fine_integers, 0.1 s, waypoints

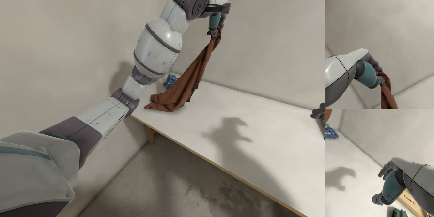R 765 -265 218, 26 7 -96, 93 25 27, 68, tips 21 14 153, 30 103 155, 6 103 155. L 853 199 458, 65 -5 -76, -76 5 -65, 0, tips 22 -45 153, 31 -67 156, 6 -64 154. Base. Head 35 40. Camera 229 49 513, 63 44 -64, 57 -82 0
76531,-26455,21787,17961,23535,3169,6813,2129,1404,15346,3020,10261,15486,575,10253,15476,85310,19931,45756,-17620,18820,-6989,0,2189,-4538,15339,3086,-6749,15585,632,-6404,15383,0,0,0,6124,6985

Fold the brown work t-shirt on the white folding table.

76550,-26493,21755,17960,23538,3179,6839,2135,1381,15345,3018,10275,15487,577,10266,15480,85372,19474,47470,-17254,18648,-7368,0,2537,-8114,13748,2825,-4188,14400,658,-5557,14893,7,20,0,6083,6985
